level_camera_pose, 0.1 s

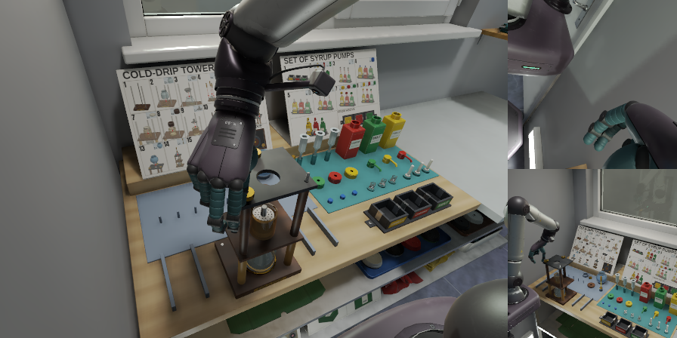R -11 294 270, 1 100 0, -24 0 -97, 34, tips 19 24 124, 23 73 126, 6 74 125, -10 40 66, -21 38 55. Base. Camera 1383, 4 63 78, 100 -6 0
R497574317501600500476500403034t500500500i500500500m500500500r500500500l500500500 B500500500

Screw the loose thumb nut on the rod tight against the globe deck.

R496574322500600500476500403038t496496500m500501500
